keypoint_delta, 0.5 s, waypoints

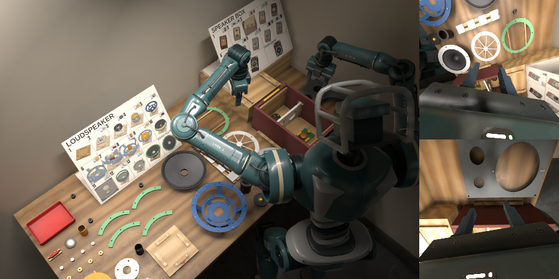R 458 1263 1217, 0 100 -1, 83 -1 -56, 61. L 97 1117 1005, 1 100 1, -21 0 98, 42. Base. Camera 1430, 0 81 59, 100 0 0

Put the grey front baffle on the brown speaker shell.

R531578525499500498505500506 L501500500 B500500500
